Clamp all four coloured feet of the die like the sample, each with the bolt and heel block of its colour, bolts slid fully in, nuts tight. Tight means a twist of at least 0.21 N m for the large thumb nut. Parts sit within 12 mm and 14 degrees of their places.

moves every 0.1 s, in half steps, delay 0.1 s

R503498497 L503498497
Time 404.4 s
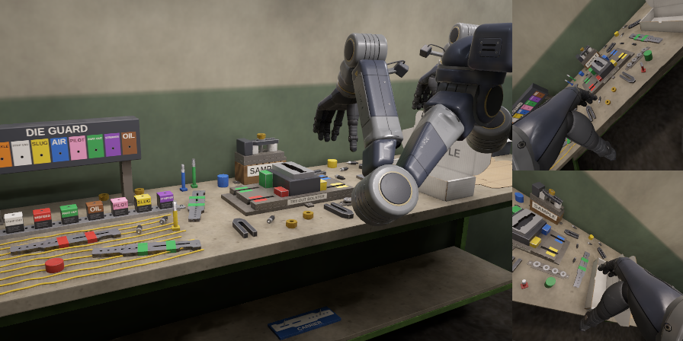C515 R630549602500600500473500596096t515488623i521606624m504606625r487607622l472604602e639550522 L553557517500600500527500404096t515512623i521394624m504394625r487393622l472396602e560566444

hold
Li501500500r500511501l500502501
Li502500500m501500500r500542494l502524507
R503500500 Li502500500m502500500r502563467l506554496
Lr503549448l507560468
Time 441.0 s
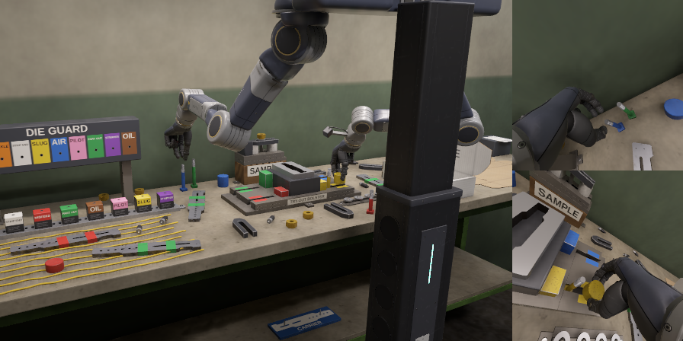C515 R573611635500600500477500597033t515523624i524571626m506571625r490542556l478541551e658562596 L438597642500600500557500418026t514473624i524433625m506433625r490459565l478461559e485558550

R501502498
R500510500
R500514500
R500510500
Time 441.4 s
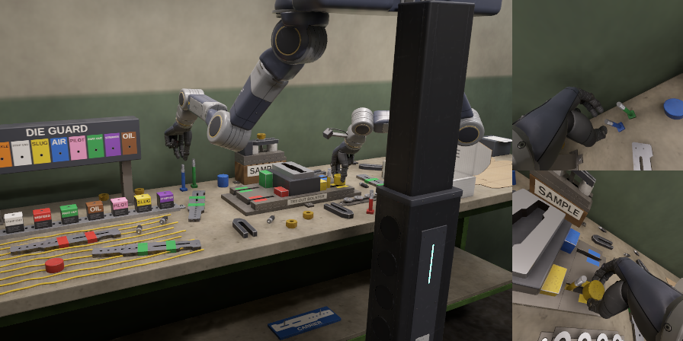C515 R573613635500600500477500597033t515523624i524571626m506571625r490542556l478541551e658562596 L438597642500600500557500418026t514473624i524433625m506433625r490459565l478461559e485558550

R501504498
hold
hold
hold
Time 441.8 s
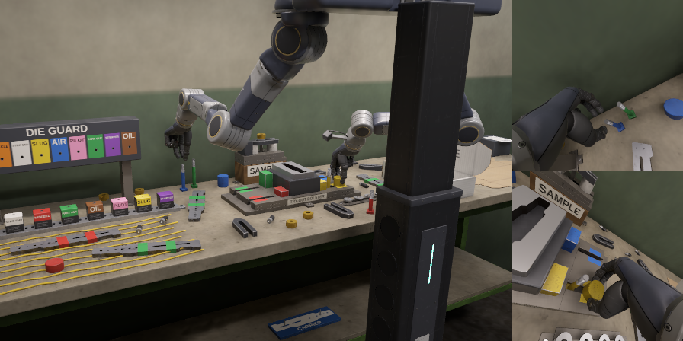C515 R573614635500600500477500597033t515523624i524570626m506571625r490542556l478541551e658562596 L438597642500600500557500418026t514473624i524433625m506433625r490459565l478461559e485558550

hold
Rt502518495i498490497m500491497r500501500l500501500 L500520500500498500500
R501500498t501508499i499496499m500496499 L500542500
Rt500499500i500501500m500501500r500499500l500499500 L501554498500498500500
R501500498t500499500i500502500m500502500r500499500l500499500 L501552498
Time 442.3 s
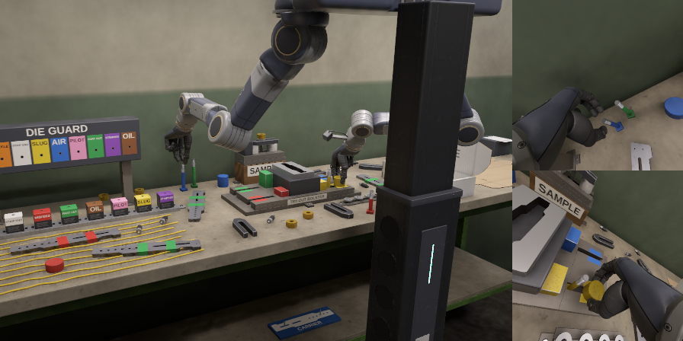C515 R573614635500600500477500597033t515522624i524570625m506571625r490542556l478542551e658562596 L438602642500600500558500418026t514473624i524433625m506433625r490459565l478461559e486558550

Rt500498500i500503500m500503500 L501552498
R501496498t500497500i500504500m500504500 L501550498
R501474498t500492500i500508500m500508500r500499502l501499502 L501548498
R504448500t500494500m500506500r500499506l501499505 L501540498
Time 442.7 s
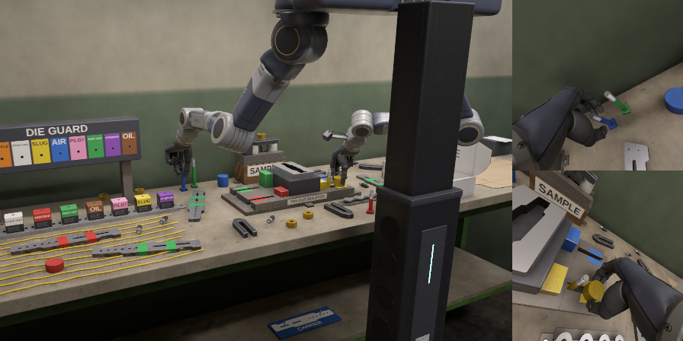C515 R573614635500600500477500597038t515520624i524573625m506574625r490541556l478541551e658562596 L438612642500600500558500419026t514473624i524433625m506433625r490459565l478461559e487559551

R518432509502496501500t500496500i500504500r500499505l501499505 L504524497
R533424522504490502500
R549426535504486500500r500500502l500500502
R558432545504484500500m501500500r500500502l500500502e558452502 L501496498
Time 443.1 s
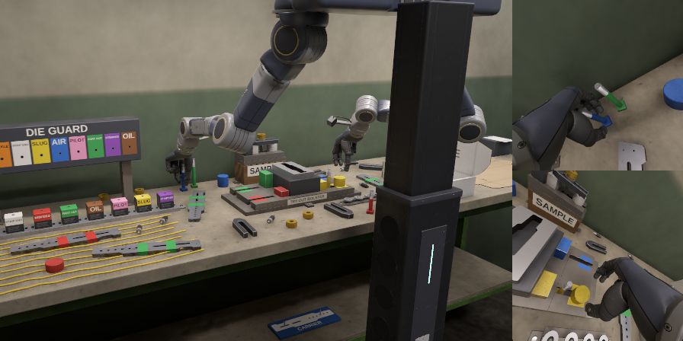C515 R576601638499600501474499597052t515514624i524580625m506580625r490540562l479539556e662559597 L438620642500600500558500419026t514473624i524433625m506433625r490459565l478461559e488560551

R562436549505482503500r500500502e563440497
R563438547505482503500r500500502l500500502e567428498
R563436547505484503500r500500502
R561436547505484503500r500500502l501500501
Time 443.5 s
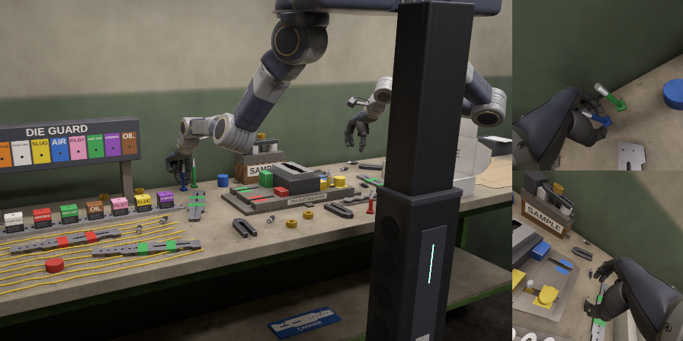C515 R589587649498600505462495592052t515513624i524580625m507580625r490540564l478539558e676546597 L438620642500600500558500419026t514473624i524433625m506433625r490459565l478461559e488560551

R561438547505482503500
R563438547505482503500
R563438547505482503500
R561438547505482503500
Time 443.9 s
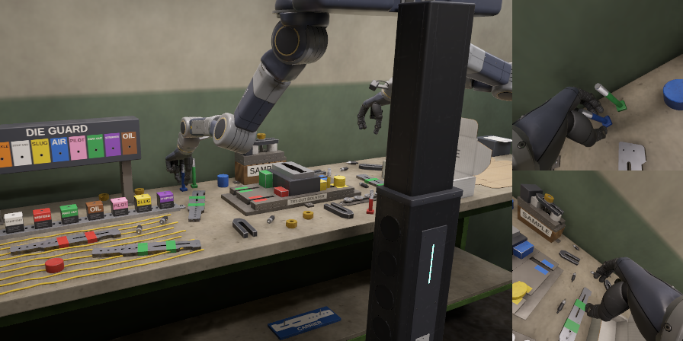C515 R603573660495600508450491586052t515513624i524580625m507580625r490540566l479539559e688526595 L438619642500600500558500419026t514473624i524433625m506433625r490459565l478461559e488560551

R561438547504484505500
R559440543503484504500
R547450535503486504500
R532464524503490504500
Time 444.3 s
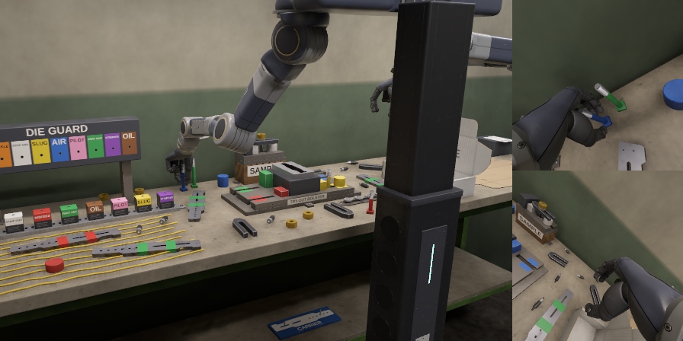C515 R616560671492599511440487579052t515513624i524580625m507580625r490540566l479539559e693508591 L438619642500600500558500419026t514473624i524433625m506433625r490459565l478461559e488560551

R517480511
R504494500500498500500
hold
hold
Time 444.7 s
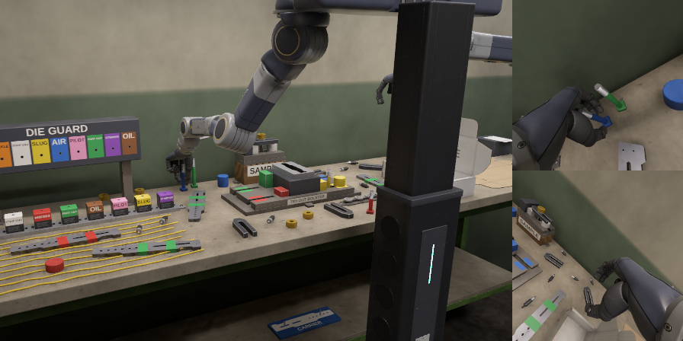C515 R620555675490599511436485576052t515513624i524580625m507580625r490540566l479539559e693507590 L438619643500600500558500419026t514473624i524433625m506433625r490459565l478461559e488560551

hold
hold
hold
R497498496
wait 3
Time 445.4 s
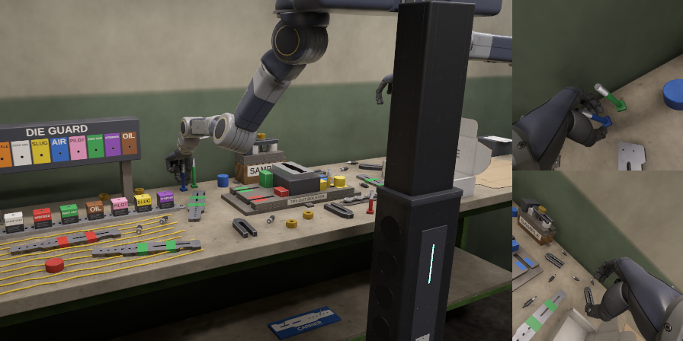C515 R620555674490599511436485576052t515513624i524580625m507580625r490540566l479539559e693507590 L438619642500600500558500419026t514473624i524433625m506433625r490459565l478461559e488560551

Lt501496500i500504500m500505500
hold
Li500504500m500505500
Lt500497500i500504500m500505500
Li500504500m500505500
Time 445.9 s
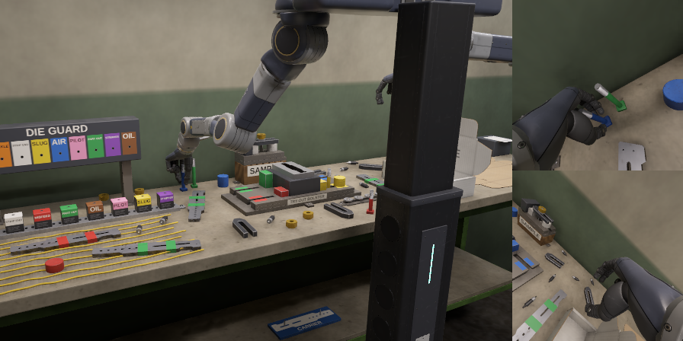C515 R620555674490599511436485576052t515513624i524580625m507580625r490540566l479539559e693507590 L438619642500600500558500419017t515470624i524437625m506438625r490459565l478461559e488560551

Lt500497500i500504500m500505500
Lt500497501i500504501m500505500
Li500504501m500506500
Lt500496500i500506500m500501500
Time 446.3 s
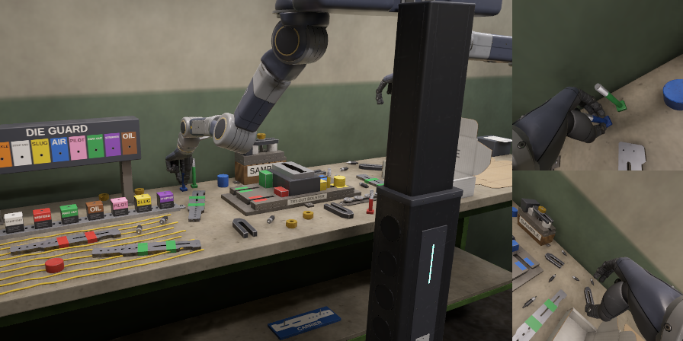C515 R620555674490599511436485576052t515513624i524580625m507580625r490540566l479539559e693507590 L438619643500600500558500419009t515467625i524442626m507444626r490459565l478461559e488560551

Lt500500499i499507499
Lt500494498i499503498m499504498
Lt500490497i499503498m499507497r500500498l501499498
Li499501499r500500497
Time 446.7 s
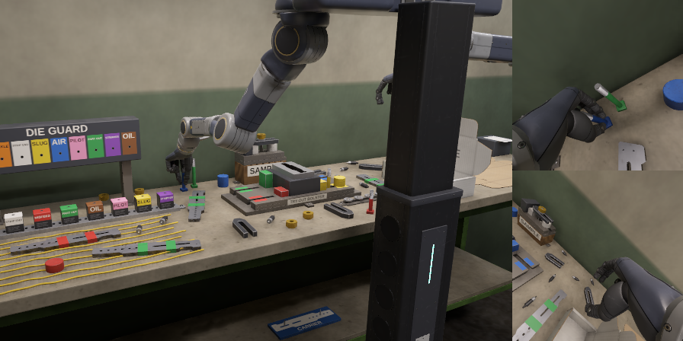C515 R620555674490599511436485576052t515513624i524580625m507580625r490540566l479539559e693507590 L438619642500600500558500419005t515466624i524447625m506445626r490459565l478461559e488560551

L499496497t501492498m500505498l501499497
L499484497i499502499r500500497
L501466498t500493498r500500497l500500498e490494497
L501440498l500500498
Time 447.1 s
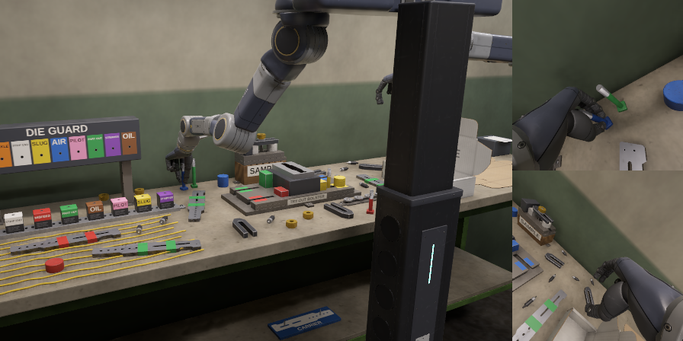C515 R620555674490599511436485576052t515513624i524580625m507580625r490540566l479539559e693507590 L438617642500600500558500419004t516465624i523446625m506446626r490459562l479460556e488560551

R500500496 L501416498r500500497l500500498
L499400497t499492497i500504499m500506497l500499498
L501392498t499490497r500499497l500499498
R501498498 L504390500t499489497m499507497l500499498
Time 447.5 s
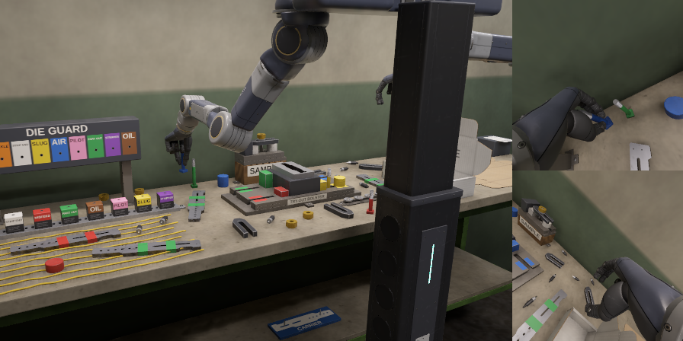C515 R620555674490599511436485576052t515513624i524580625m507580625r490540566l479539559e693507590 L438602642500600501558501419004t516464624i524446625m506446626r490459559l478460554e486558550

L515396501l500499498
L545414506i498504498m499507496r500499499
L575440508500502500500t499491497m500508496e501498510
L595472513500504500500
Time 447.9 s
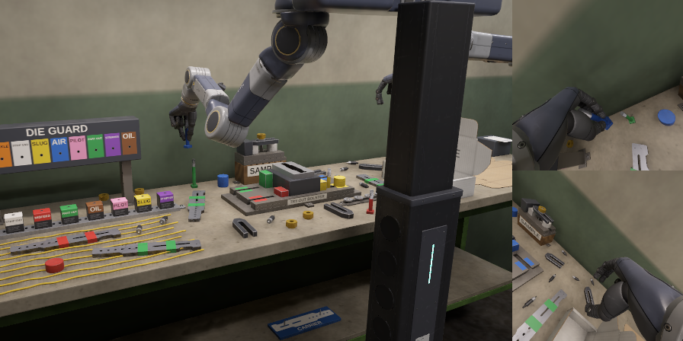C515 R620555674490599511436485576052t515513624i524580625m507580625r490540566l479539559e693507590 L445579644500600501558501419002t516463624i524446625m506446626r490458557l478458551e483555552

L604496513498504499500
L608508515498504499500
L608508515
L606508514500502500500
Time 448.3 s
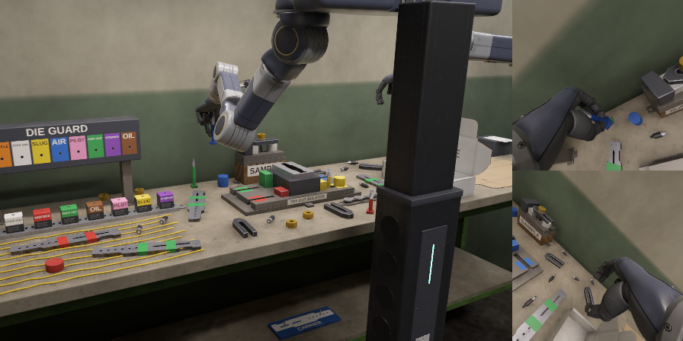C515 R620555674490599511436485576052t515513624i524580625m507580625r490540566l479539559e693507590 L464578647500600500556500417002t516464624i523446625m506446626r490458556l478458551e488559554

L606510514500504500500
L606510514t498491496i500503499m500507496r499499499e523504517
L604510513500504500500
L604508513
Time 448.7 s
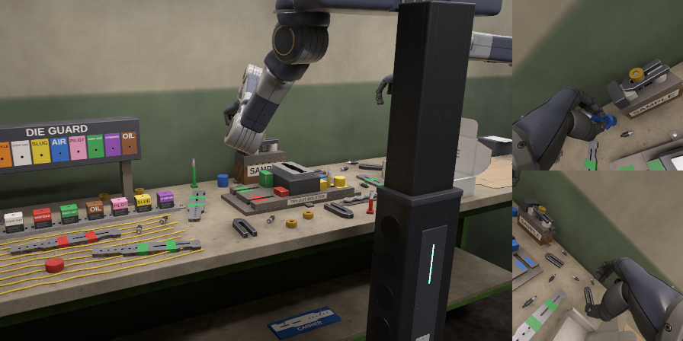C515 R620555674490599511436485576052t515513624i524580625m507580625r490540566l479539559e693507590 L491581651499600500554500416002t516464624i524446625m506446626r490457556l478458551e495561556

L606508514499502497500
L606508514499504497500
L603508515500504500500
L604508513
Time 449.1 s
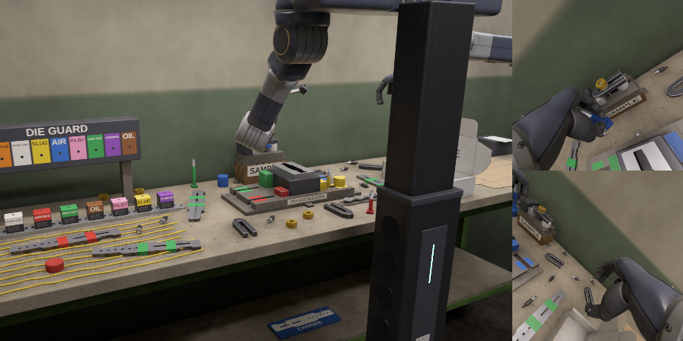C515 R620555674490599511436485576052t515513624i524580625m507580625r490540566l479539559e693507590 L514583655500600500552500415002t516464623i524447625m507446625r490457556l478458551e501561562

L604508513501502498500
L604508513501504498500t497491497e536482540
L606508514e538478543
L606508514500504500500
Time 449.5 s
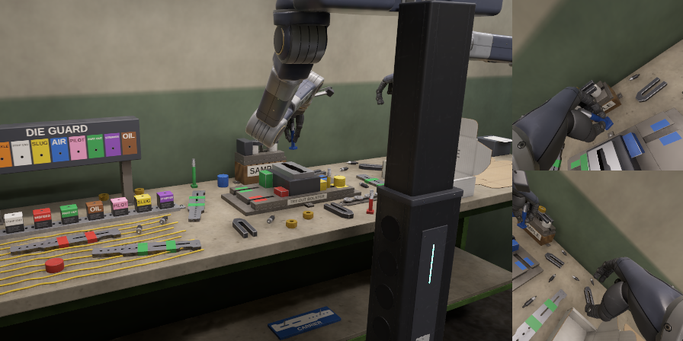C515 R620555674490599511436485576052t515513624i524580625m507580625r490540566l479539559e693507590 L537585659500600500550500414002t515464623i524447625m507446626r490457556l478458551e509558570

L604508513
L604508513
L602516514503504499500
L587538511
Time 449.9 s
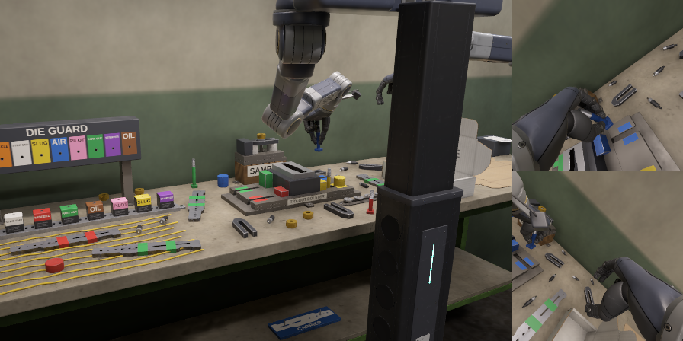C515 R620555674490599511436485576052t515513624i524580625m507580625r490540566l479539559e693507590 L560588662500600500549500413002t515464623i524447625m507446626r490457556l478458551e521553579

L569564507500502500500
L539586503
L513596498
L497584496
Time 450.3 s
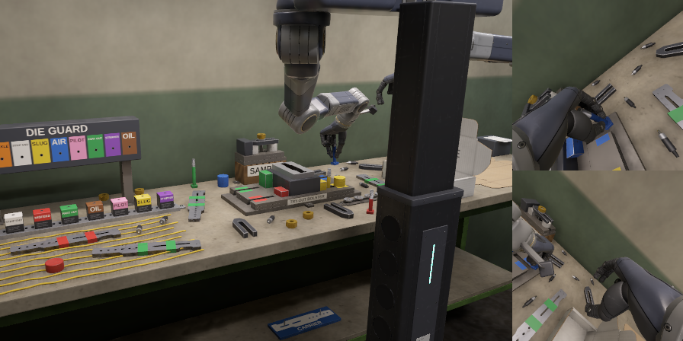C515 R620555674490599511436485576052t515513624i524580625m507580625r490540566l479539559e693507590 L573600664499600500547500412002t515464623i524447625m507446626r490457556l478458551e532551582

L495560497
L497530496
hold
hold
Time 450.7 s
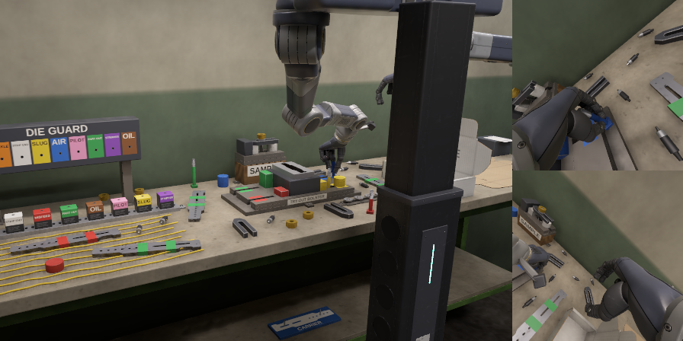C515 R620555674490599511436485576052t515513624i524580625m507580625r490540566l479539559e693507590 L573614664500600500547500412002t515464623i524447625m507446626r490457556l478458551e535552580

hold
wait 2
Lt499491498i499502500m499508496
L497496496
hold
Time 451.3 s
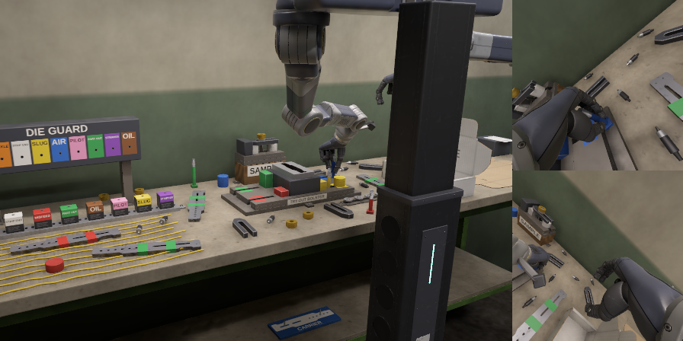C515 R620555674490599511436485576052t515513624i524580625m507580625r490540566l479539559e693507590 L573614664500600500547500412003t515464624i524446625m506446626r490457556l478458551e534552580

Lm499509495
hold
hold
L499500497506514501500e481506497
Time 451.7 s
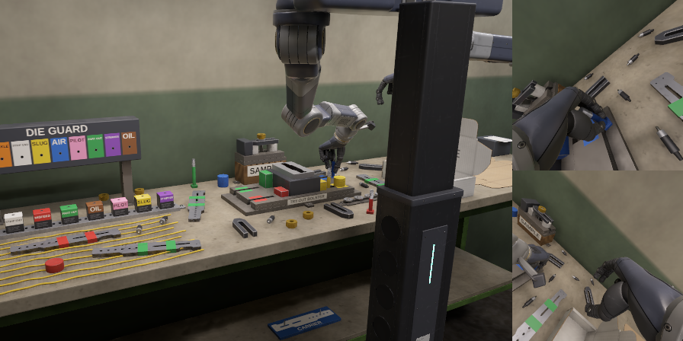C515 R620555674490599511436485576052t515513624i524580625m507580625r490540566l479539559e693507590 L572614664500600500547500412002t515463624i524446625m505446625r490457556l478458551e534553580

L499502497510530503500
L498504495510532503500
L498502495508528502500
L500504496504518500500
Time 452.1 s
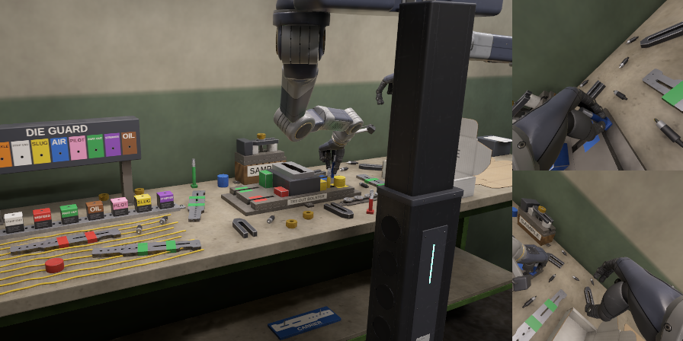C515 R620555674490599511436485576052t515513624i524580625m507580625r490540566l479539559e693507590 L572615664498600506530506405002t515464624i524446625m505446625r490457556l478458551e529555577

L499506497
hold
L496500495
L490498493
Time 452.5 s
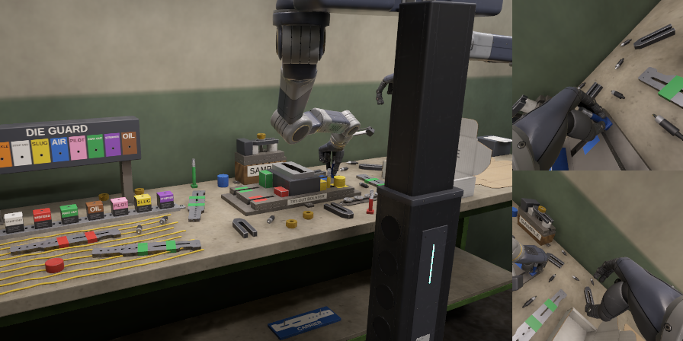C515 R620555674490599511436485576052t515513624i524580625m507580625r490540566l479539559e693507590 L572616664499600507525507403002t515463624i524446625m505446625r490457556l478458551e526557576

L485498490
L485498490
L485498490
L485498490
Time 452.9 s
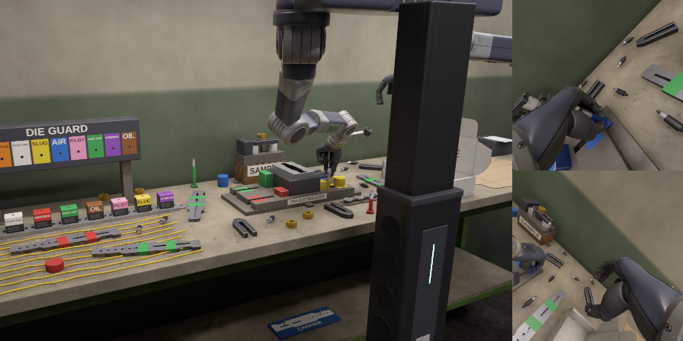C515 R620555674490599511436485576052t515513624i524580625m507580625r490540566l479539559e693507590 L570616663499600507525507403002t515463624i524446625m505446625r490457556l478458551e524558574

L487498491
L492498494
hold
hold
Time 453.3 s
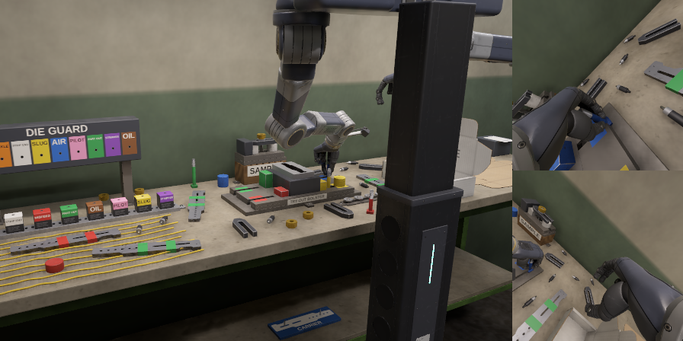C515 R620555674490599511436485576052t515513624i524580625m507580625r490540566l479539559e693507590 L567616662499600507525507403002t515463624i524446625m505446625r490457556l478458551e522560572

hold
L485498490
L469498481
L462498477
L462498477
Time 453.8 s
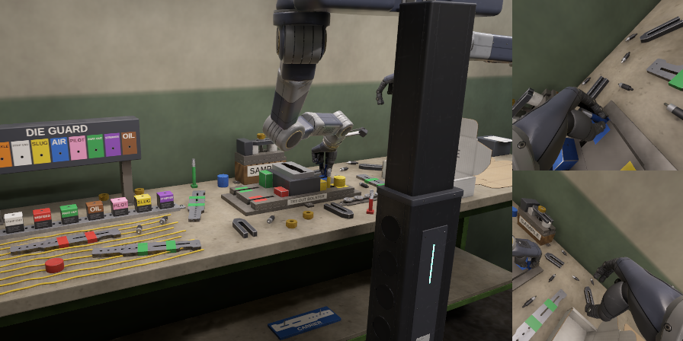C515 R620555674490599511436485576052t515513624i524580625m507580625r490540566l479539559e693507590 L565616660499600507525507403002t515463624i524446625m505446625r490457556l478458551e520561570

L462498477
L464498478
L466498479t498491497i499503498
L469498481
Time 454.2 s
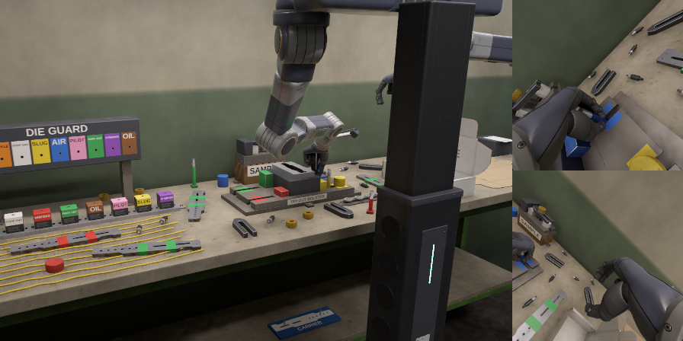C515 R620555674490599511436485576052t515513624i524580625m507580625r490540566l479539559e693507590 L556616656499600507525507403002t515463624i524446625m505446625r490457556l478458551e516565562

L476498485
L483498489e490502490
L490496493
hold
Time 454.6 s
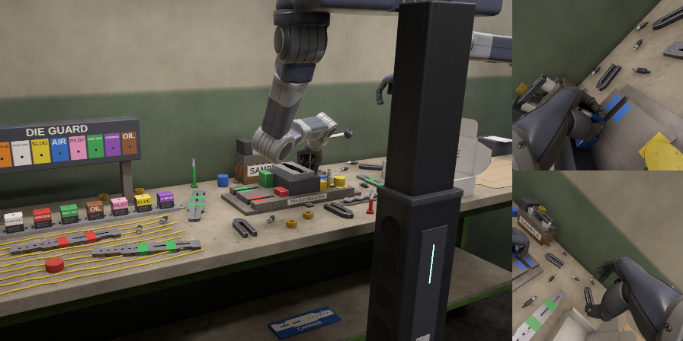C515 R620555674490599511436485576052t515513624i524580625m507580625r490540566l479539559e693507590 L551616653499600507525507403002t514463624i524446625m505446625r490457556l478458551e513567558

L497498496
Lt502490497i499505499m501506498
Lt501492498i499504499m500504498
Lt500498499i500501499m500502499
Lt499501500i500499499m499500499
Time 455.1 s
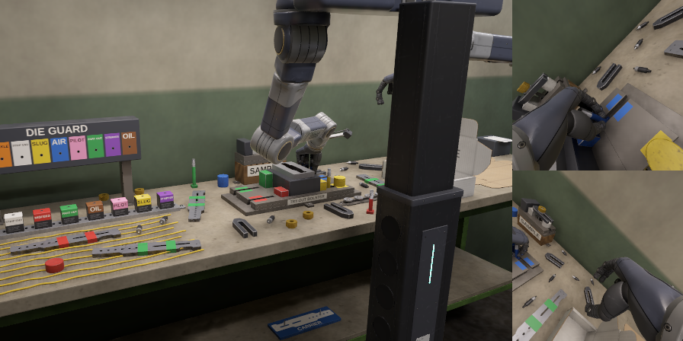C515 R620555674490599511436485576052t515513624i524580625m507580625r490540566l479539559e693507590 L551616653499600507525507403002t515463624i524446625m506445626r490457556l478458551e513567557

Lt499503500i500498500m500498500
L499494497t499504500i500497500m500497500
L499470497t499504500i500496500m500496500
L499444497t500511500i500487500m500487500r500502504l501502503
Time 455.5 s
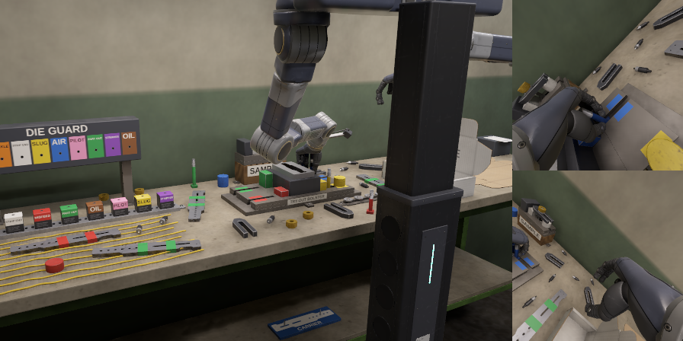C515 R620555674490599511436485576052t515513624i524580625m507580625r490540566l479539559e693507590 L551615652499600507525507403009t515467624i524442625m505443625r490457556l478458551e513567557

L499426497t500518500i499480500m500480500r500501504l500501502
L498418495t501517500i499482500m501481500r500502507l501502505
L490420485500494500500l500501503
L475432471500488500500r500500503e488498501
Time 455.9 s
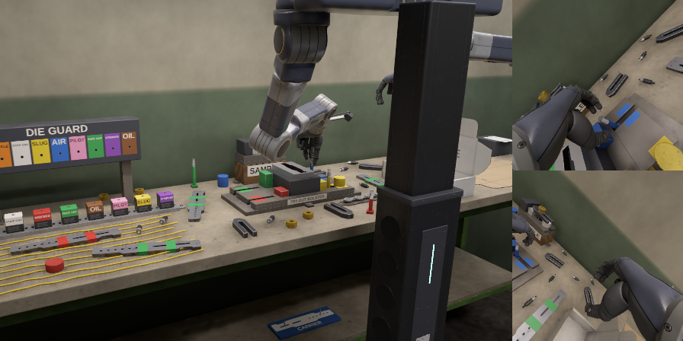C515 R620555674490599511436485576052t515513624i524580625m507580625r490540566l479539559e693507590 L551601652499600507525507403043t515482624i524424625m505424626r490459560l478460554e512566559

L452462449498480499500r500500502l500500502
L433492430496472500500r500500502
L425506424496468500500
L420508430498466499500r500500502l501500502
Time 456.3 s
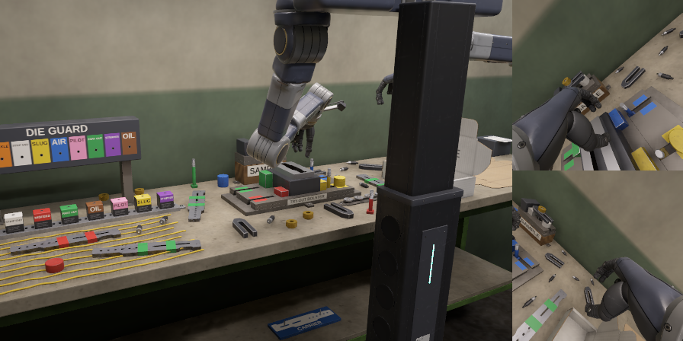C515 R620555674490599511436485576052t515513624i524580625m507580625r490540566l479539559e693507590 L539592640498600506541506409052t515487624i523420625m506420625r490460565l478461558e510569553

L408508451496466498500
L401508474496468500500
L398508504496472500500
L399508527497476501500
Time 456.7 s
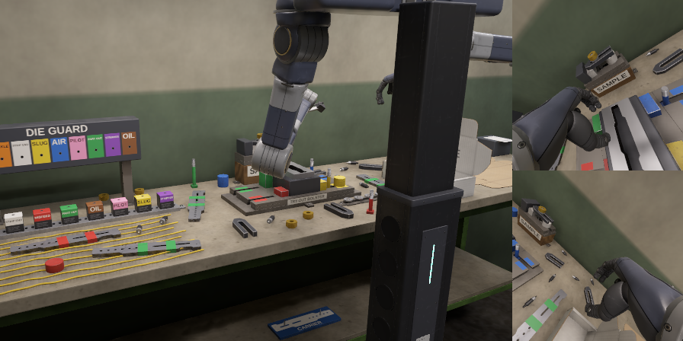C515 R620555674490599511436485576052t515513624i524580625m507580625r490540566l479539559e693507590 L520594632498600503562503422052t515487624i523420625m506420625r490460566l479461559e513573540

L400504542498480499500e463480539
L405502546498480499500e459476546
L405502549500480500500e463472548
L410502549500482500500e465470549
